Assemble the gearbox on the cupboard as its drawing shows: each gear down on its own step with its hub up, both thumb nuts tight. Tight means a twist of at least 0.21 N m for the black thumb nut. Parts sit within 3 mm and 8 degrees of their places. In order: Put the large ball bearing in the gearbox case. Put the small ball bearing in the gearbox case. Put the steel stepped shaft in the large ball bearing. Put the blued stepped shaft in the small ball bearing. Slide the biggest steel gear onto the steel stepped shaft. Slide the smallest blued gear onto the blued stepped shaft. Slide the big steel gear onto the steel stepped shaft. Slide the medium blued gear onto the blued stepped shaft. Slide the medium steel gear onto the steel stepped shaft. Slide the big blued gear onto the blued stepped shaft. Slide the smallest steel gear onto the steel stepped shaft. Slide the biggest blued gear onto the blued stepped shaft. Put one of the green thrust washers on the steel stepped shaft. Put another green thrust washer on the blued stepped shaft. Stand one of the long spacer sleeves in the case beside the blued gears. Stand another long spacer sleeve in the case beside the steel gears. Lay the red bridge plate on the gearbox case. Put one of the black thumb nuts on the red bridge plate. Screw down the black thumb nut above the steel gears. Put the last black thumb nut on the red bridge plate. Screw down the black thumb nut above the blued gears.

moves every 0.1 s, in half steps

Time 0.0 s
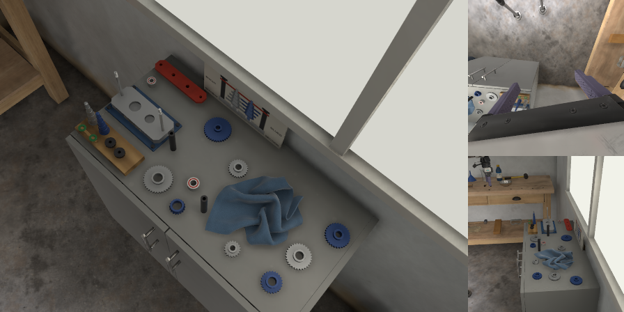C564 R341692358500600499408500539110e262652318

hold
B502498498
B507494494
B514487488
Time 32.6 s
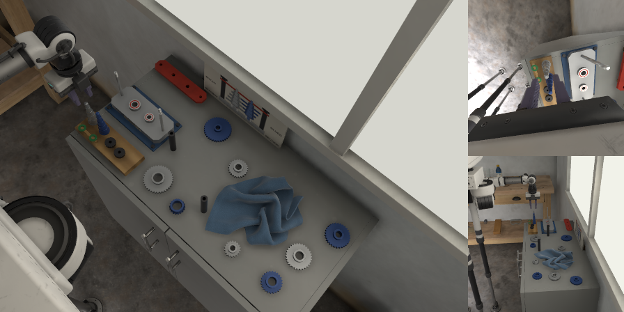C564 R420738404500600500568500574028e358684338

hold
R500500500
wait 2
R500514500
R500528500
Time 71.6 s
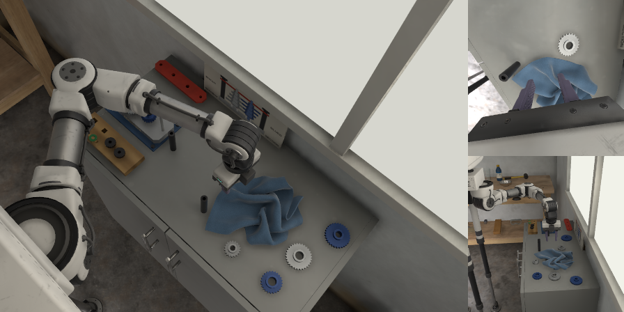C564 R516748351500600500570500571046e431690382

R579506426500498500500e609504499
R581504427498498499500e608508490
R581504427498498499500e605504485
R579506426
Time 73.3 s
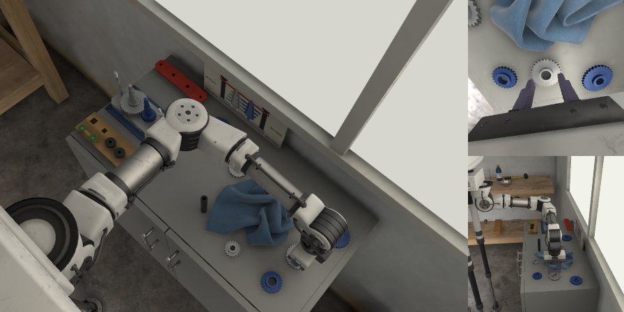C564 R559763309500600500568500573046e487698364

hold
R499512502
R497526503
R497532503
R499528502
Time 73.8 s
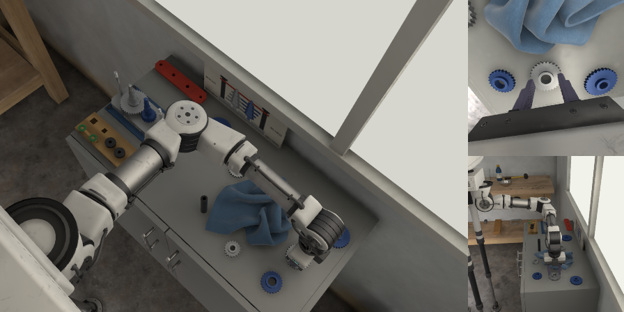C564 R559767310500600500568500573046e487700364

R499518502
hold
hold
R500500500500500500460
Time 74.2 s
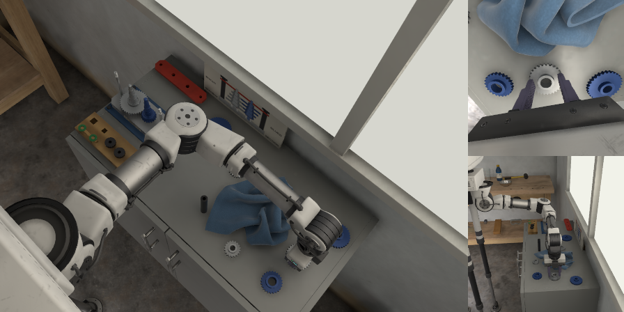C564 R559769310500600500568500574046e487701364

R500500500500500500460
R500500500500500500460
R500500500500500500462
hold
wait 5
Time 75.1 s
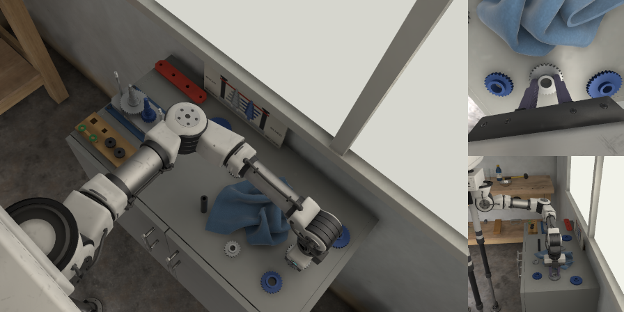C564 R559769310500600500568500574031e487701364

R500490500
R500476500
R497454503e495474509
R491436508e492464512
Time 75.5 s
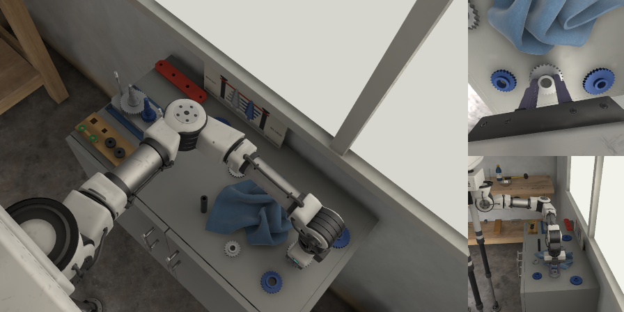C564 R558763311500600501568500574031e486699365

R479420519e475456523
R466412531
R450420546
R438434557
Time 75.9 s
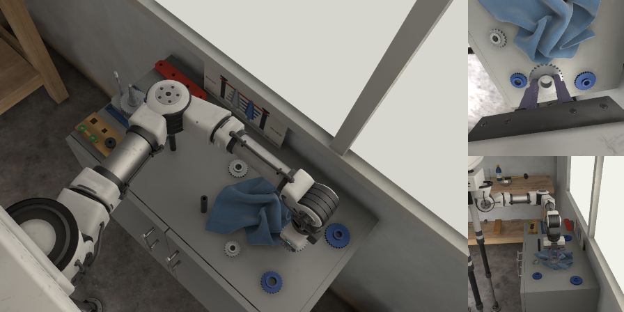C564 R550747318500600501568500574031e479690371

R430450566e416476539
R426462568e408478537
R422474573e402486532
R419482573e394492528
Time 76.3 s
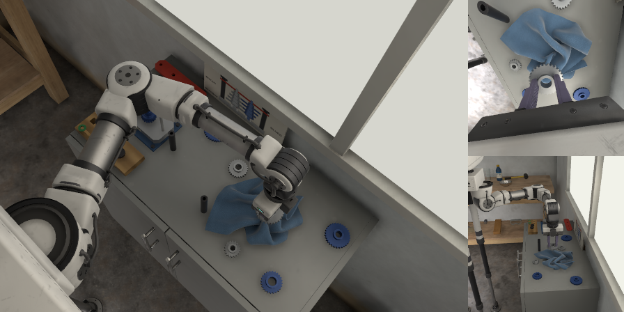C564 R535739333500600500568500574031e460686379

R421486574e392494521
R421488574e390502514
R421486574e391498507
R419488573e395498500
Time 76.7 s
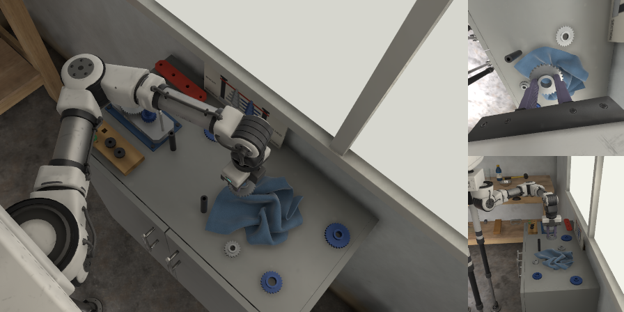C564 R518737349500600500568500574031e437686382

R419486573e395494494
R421486574e397496488
R421486574e402496482
R420488571e409502477
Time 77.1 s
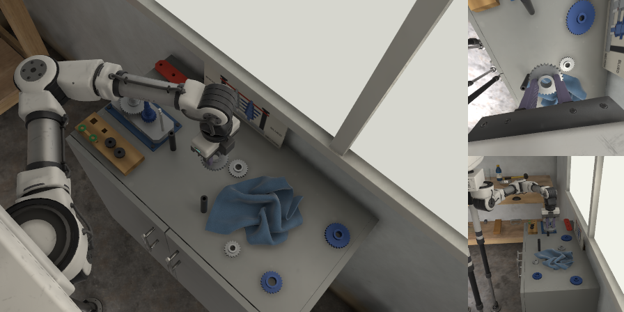C564 R502734364500600500568500574031e415686380

R420488571e410502473
R421488574e420498471
R421486574e422498468
R419486573e431498467
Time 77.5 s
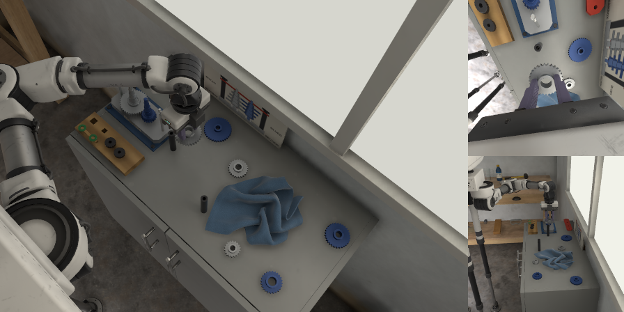C564 R486732380500600500568500574031e397686374

R419486573e438494468
R419488573e445496469
R421486574e452496470
R422488573e460496473
